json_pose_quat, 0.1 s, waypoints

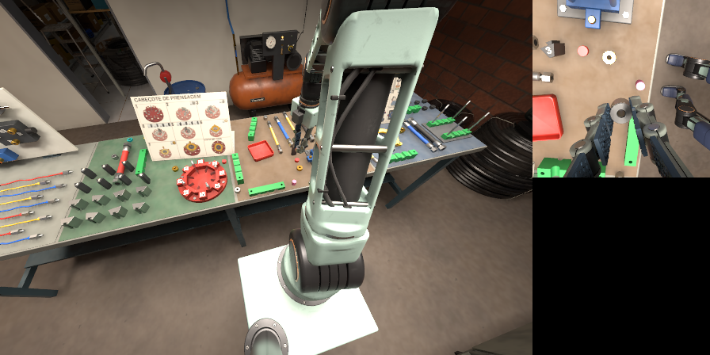R 443 -139 204, -1 1 -100, -94 -34 0, 23. Base. Camera -10 116 702, 56 -15 -82, -26 -97 0
{"arm": {"position": [0.443, -0.139, 0.204], "rotation": [0.004, -0.820, 0.573, 0.007], "gripper": 0.023}, "base": [0.000, 0.000, 0.000]}

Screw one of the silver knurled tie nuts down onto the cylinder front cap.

{"arm": {"position": [0.453, -0.197, 0.222], "rotation": [0.000, -0.837, 0.547, 0.003], "gripper": 0.013}}
